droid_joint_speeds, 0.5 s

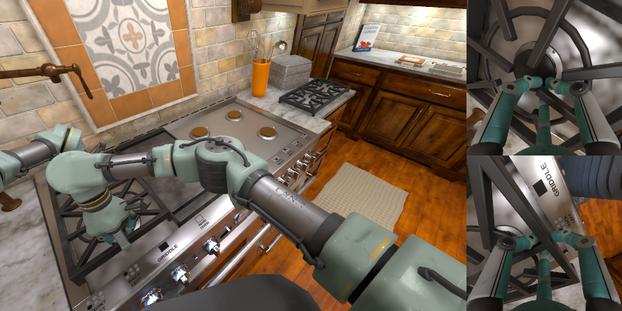R joints 83 -20 -91 65 126 -112 -27, 407 199 76, -12 -5 -99, -85 53 7, 11, tips 0 -13 146, 17 11 145, -6 4 146. L joints 87 29 -111 47 -109 73 -90, 695 361 28, 22 14 -96, 0 -99 -14, 6, tips 0 10 146, 11 -6 146, -9 -6 146. Torso joints 456. Base. Head -14 41. Camera 110 -17 584, 72 -19 -66, -25 -97 0

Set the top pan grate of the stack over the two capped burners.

[0.00, 0.00, 0.00, 0.00, 0.00, 0.00, 0.01, 0.90, -0.001, 0.005, -0.005, 0.000, 0.002, 0.003, -0.003, -0.011, -0.002, 0.01, 0.00, 0.00, 0.00, 0.00, 0.01, -0.01, 0.73, 0.000, 0.020, 0.000, 0.009, -0.006, 0.001, -0.018, -0.012, 0.000, 0.000, 0.000, 0.000, 0.000, 0.00, 0.00]
